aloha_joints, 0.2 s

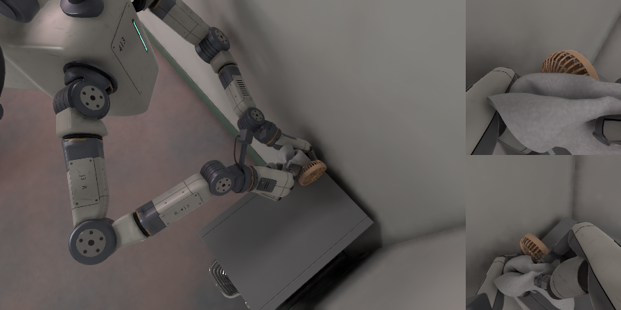R joints 35 70 -49 117 41 -39 93, 489 -187 120, 26 62 -75, 92 -38 0, 0, tips 11 38 125, 16 55 126, 6 45 63, -10 43 56, -22 42 51. L joints 42 -2 -71 64 164 43 -52, 548 -165 15, 34 -69 -63, -92 -39 -7, 21, tips 17 -22 124, 15 -72 125, 6 -45 63, -10 -43 56, -22 -41 51. Torso joints 378. Camera 440 -467 855, -12 38 -92, 99 13 -7
[0.736, -0.038, -1.241, 1.114, 2.856, 0.750, -0.912, 0.22, 0.017, -0.022, 0.124, 0.015, -0.072, 0.125, 0.006, -0.045, 0.063, -0.010, -0.043, 0.056, -0.022, -0.041, 0.051, 0.605, 1.223, -0.857, 2.045, 0.709, -0.678, 1.625, 0.00, 0.011, 0.038, 0.125, 0.016, 0.055, 0.126, 0.006, 0.045, 0.063, -0.010, 0.043, 0.056, -0.022, 0.042, 0.051, 0.378]

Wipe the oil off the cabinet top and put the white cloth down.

[0.736, -0.041, -1.242, 1.108, 2.860, 0.750, -0.914, 0.07, 0.019, -0.056, 0.112, 0.020, -0.039, 0.113, 0.006, -0.045, 0.063, -0.011, -0.043, 0.055, -0.021, -0.041, 0.052, 0.600, 1.299, -0.851, 2.072, 0.778, -0.641, 1.601, 0.00, 0.020, 0.078, 0.103, 0.025, 0.013, 0.100, 0.006, 0.045, 0.063, -0.011, 0.043, 0.056, -0.022, 0.042, 0.051, 0.378]
